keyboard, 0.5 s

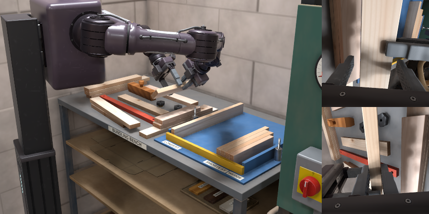R 89 512 1606, -47 71 53, 46 71 -53, 19. L 50 524 1599, 46 71 -53, 46 -71 -53, 72. Base. Camera 685, 0 36 93, 100 1 0

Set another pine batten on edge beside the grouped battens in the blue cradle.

R> d5 f1 s6 k1 l1 x6 L> a18 r19 w13 i2 j2
